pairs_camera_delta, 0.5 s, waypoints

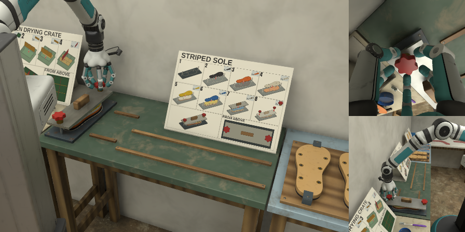R -309 -135 1504, -2 86 52, -34 48 -81, 52, tips 0 -33 147, 32 -10 146, 20 28 147, -20 28 147, -33 -11 147. Base. Camera 767, 1 -85 -52

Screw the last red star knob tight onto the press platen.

position x=+0 y=+0 z=+0 rotation rx=-0.1 ry=+0.0 rz=+0.0 grip=-8 thumb thumb_x=+0 thumb_y=+5 thumb_z=+0 index index_x=-4 index_y=+1 index_z=+0 middle middle_x=-3 middle_y=-5 middle_z=+0 ring ring_x=+3 ring_y=-5 ring_z=+0 little little_x=+5 little_y=+2 little_z=+0
